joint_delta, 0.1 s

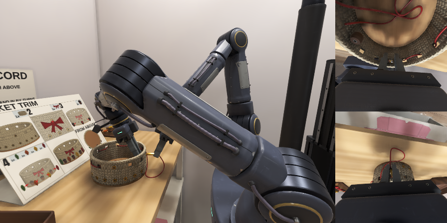R joints -56 20 -22 126 -39 28 50, 382 -39 70, 41 10 -91, -25 97 0, 7. L joints -6 57 36 69 -26 90 -119, 454 -20 73, -41 -11 -91, 25 -97 1, 19. Torso joints 402. Base. Camera 213 520 347, 22 -95 -20, -97 -23 1

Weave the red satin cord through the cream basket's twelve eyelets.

R521518508474513499476493 L501496501513501492505500 B500500500
